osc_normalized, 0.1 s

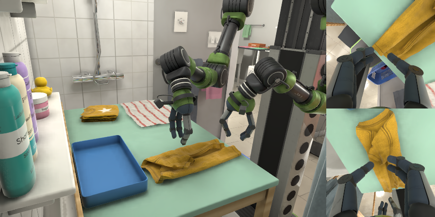R 565 138 913, 0 1 -100, -11 -99 -1, 29, tips 0 -24 145, 12 23 146, -12 22 147. L 349 151 889, 0 0 -100, 72 -69 0, 30, tips 0 24 146, 12 -23 147, -12 -23 147. Base. Camera 895 693 1238, -41 -85 -34, -91 42 3

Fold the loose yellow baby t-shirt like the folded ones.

[0.000, 0.000, 0.000, 0.000, 0.000, 0.000, 0.53, 0.000, 0.000, 0.000, 0.000, 0.000, 0.000, 0.000, 0.000, 0.000, 0.000, 0.000, 0.000, 0.000, 0.000, 0.000, 0.53, 0.000, 0.000, 0.000, 0.000, 0.000, 0.000, 0.000, 0.000, 0.000, 0.000, 0.000, 0.000]
